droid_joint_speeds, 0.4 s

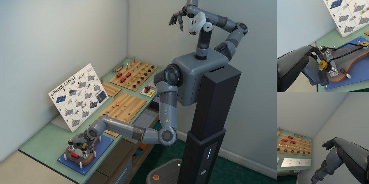R joints 61 87 -32 123 80 -85 53, 550 -254 500, 0 0 -100, 100 0 0, 96, tips 17 -13 122, 29 106 123, 6 107 125, -18 107 121. L joints -49 25 45 115 49 -56 5, 166 662 134, 0 -2 -100, -75 -66 1, 19, tips 17 -22 108, 26 -71 109, 6 -44 75, -13 -40 66. Torso joints 759. Base. Camera -788 953 1287, 65 -44 -62, -54 -84 3

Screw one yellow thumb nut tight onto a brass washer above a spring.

[0.00, 0.00, 0.00, 0.01, 0.00, 0.00, 0.00, 0.00, 0.000, 0.000, 0.000, 0.000, 0.000, 0.000, 0.000, 0.000, 0.000, 0.000, 0.000, 0.000, 0.63, -0.41, -0.14, 0.06, -1.71, -0.88, 1.86, 0.93, 0.001, -0.017, 0.000, -0.003, 0.015, 0.001, 0.000, 0.000, 0.000, 0.000, 0.000, 0.000, 0.000, 0.000, 0.000, 0.000]
